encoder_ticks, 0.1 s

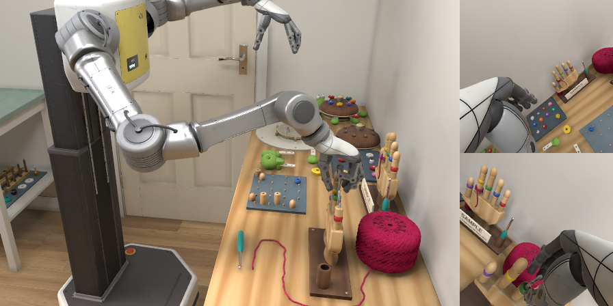R joints 43 46 -30 87 49 -66 19, 772 -334 208, 3 3 -100, 97 24 4, 22, tips 15 32 134, 26 70 136, 7 70 136, -11 45 66. L joints 85 54 -61 135 67 -99 95, 556 85 440, 0 0 -100, -100 0 0, 104, tips 9 10 133, 25 -112 135, 6 -113 135, -11 -113 131. Torso joints 817. Base. Camera 720 -1289 731, -20 88 -43, 98 22 0
2532,2571,1707,3039,2604,1299,2261,22,15,32,134,26,70,136,7,70,136,-11,45,66,3018,2666,1359,3584,2807,919,3129,104,9,10,133,25,-112,135,6,-113,135,-11,-113,131,817,0,0,2048

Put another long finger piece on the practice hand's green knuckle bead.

2546,2603,1728,3096,2633,1245,2278,22,15,31,134,26,70,135,7,69,135,-11,44,70,3018,2666,1359,3585,2808,919,3129,104,9,10,133,25,-112,135,6,-113,135,-11,-113,131,816,0,0,2048
